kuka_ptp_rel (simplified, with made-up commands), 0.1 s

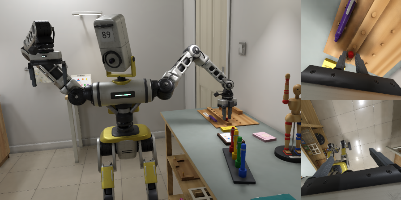R joints 8 139 27 101 -33 105 -151, 282 -289 398, 0 0 -100, 0 -100 0, 110. L joints 41 143 -113 94 -38 44 -66, -87 628 48, 0 0 -100, -26 97 0, 28. Torso joints 331. Base. Camera 1336 -9 559, -96 11 -24, 13 99 -5

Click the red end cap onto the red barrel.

; hold
